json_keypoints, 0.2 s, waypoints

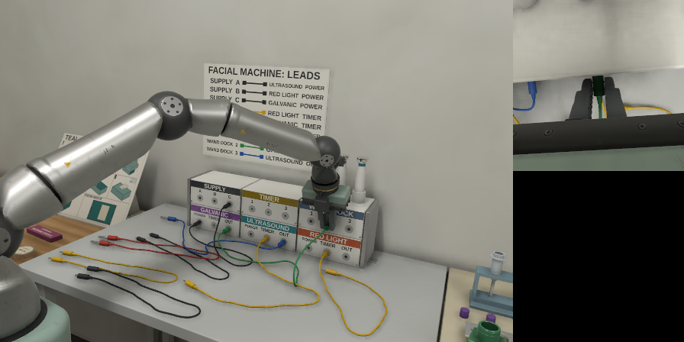R 718 -319 110, 39 3 -92, 9 -100 0, 14. Base. Camera -272 -705 509, 82 51 -25, 53 -84 4
{"arm": {"points": [671.9, -323.3, 220.2, 716.8, -302.2, 109.7, 720.1, -336.3, 109.8]}, "base": [0.0, 0.0, 0.000]}

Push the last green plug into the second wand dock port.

{"arm": {"points": [671.8, -323.2, 221.0, 715.6, -296.9, 110.2, 719.9, -340.3, 110.2]}, "base": [0.1, -0.1, 0.000]}
